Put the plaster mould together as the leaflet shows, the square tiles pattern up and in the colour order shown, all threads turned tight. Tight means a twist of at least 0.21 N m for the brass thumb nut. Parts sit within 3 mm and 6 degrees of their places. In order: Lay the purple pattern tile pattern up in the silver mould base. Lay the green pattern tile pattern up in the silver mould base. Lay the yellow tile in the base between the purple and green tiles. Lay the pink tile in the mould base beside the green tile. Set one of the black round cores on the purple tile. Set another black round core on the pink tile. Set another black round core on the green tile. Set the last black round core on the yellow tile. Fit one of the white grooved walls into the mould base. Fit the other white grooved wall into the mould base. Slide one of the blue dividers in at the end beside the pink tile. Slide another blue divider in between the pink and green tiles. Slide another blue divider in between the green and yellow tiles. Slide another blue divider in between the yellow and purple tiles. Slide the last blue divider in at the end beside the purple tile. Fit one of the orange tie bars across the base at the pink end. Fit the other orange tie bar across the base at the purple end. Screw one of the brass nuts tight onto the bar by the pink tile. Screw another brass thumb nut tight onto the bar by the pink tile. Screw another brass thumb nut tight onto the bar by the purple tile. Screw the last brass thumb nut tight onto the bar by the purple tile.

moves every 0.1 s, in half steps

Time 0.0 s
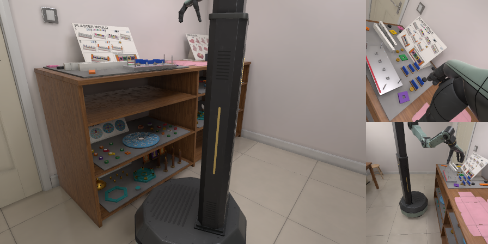C520 R509461649500600500404500528115t519487648i527625649m505626650r484626645e519428565

hold
Rm500498500
Ri497500500m500477498r500488501
Ri495500500m501448482r500451492
Ri493500499m502437455r502431465
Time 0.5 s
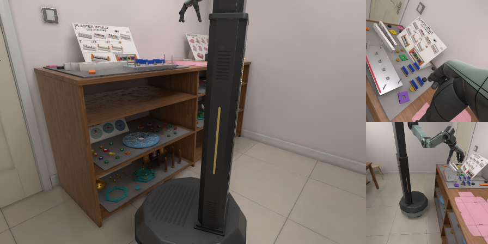C520 R509461649500600500404500528105t519487648i524625649m505597645r484605646e519428565

Rm502456451r503443438
Rm502482466r504475447
Rm501496487
Rm500498492r500500492
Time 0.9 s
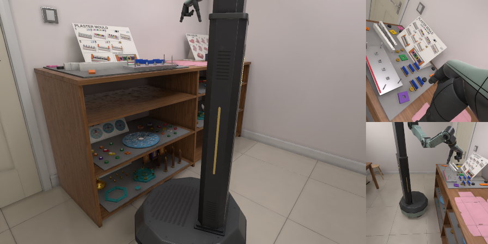C520 R509461649500600500404500528081t520487647i520621650m508553595r487549582e519428565

Ri500501500m500500495
R495510501500504500500t500503501i500497500m500500496
R487526502500510500500t500507501i500493500
R479544504500516500500t500510501i500491500
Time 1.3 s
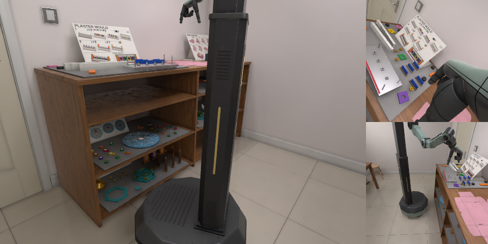C520 R508463649500600500405500532075t520490648i520616650m508553590r487548580e518430564

R473558507500522500500t500510500i500491500
R464570509500526500500t500510500i500491500
R460580509500530500500t500510500i500490498
R459586511503532499500t500510500i500491495
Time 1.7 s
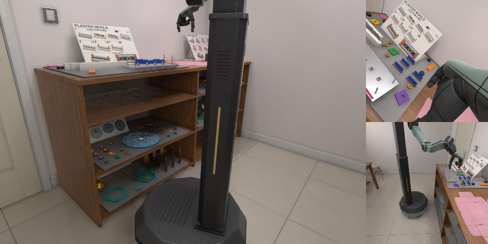C520 R501478651500600499413500549055t520504649i520604649m508552590r487548580e513442559

R459586511503532499500t500510495i500495496
R457586510503532499500t500507496i500497499
R459586511503534499500t500511501i501487497m500500497r500500497
R459586511502534501500t500497503i500499498m500500501r499500500
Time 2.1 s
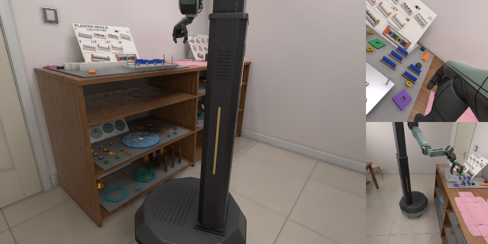C520 R492498653500600499428500570039t520516646i520594645m508553589r487549579e506453552

R459584511502532501500t500499497i499504498m500500501r500500501
R463578508501528498500t500504499i500499500m500500501r500500501
R465568507503526499500t501517499i502486498m500500496r500500496
R473552507503520499500t500498498i500502500m500500501r500499500
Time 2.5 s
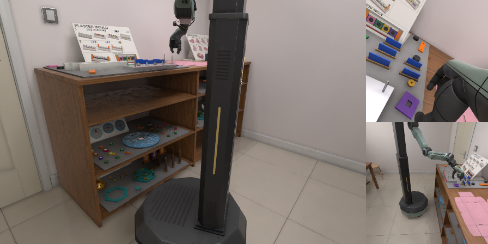C520 R483515656500600499445501584030t520521647i521589643m508553588r486549578e499458548

R482538503503514499500t500499496i500503500m500500501r500500501
R492522502503510499500t500504496i500498499m500500498r500501499
R496510500t497495498i499505500m500500501r500501501
Rt498493499m500500501r500500501
